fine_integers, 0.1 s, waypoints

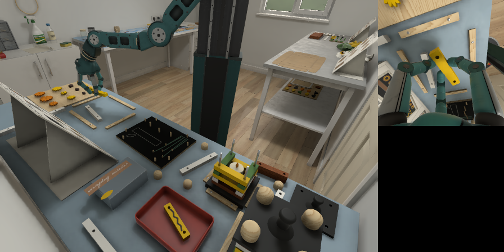R 171 -541 79, 0 0 -100, -34 94 0, 24, tips 0 -20 151, 20 12 152, -16 9 151. Base. Camera 900 75 501, -80 -16 -58, -23 97 3
17053,-54080,7938,-5354,30947,13,2417,0,-1966,15123,2033,1174,15212,-1560,901,15103,0,0,0

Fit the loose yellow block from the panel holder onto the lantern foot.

16995,-54103,7851,-5504,30917,13,956,0,-1884,15077,1420,824,14968,-1360,810,15007,40,-3,13
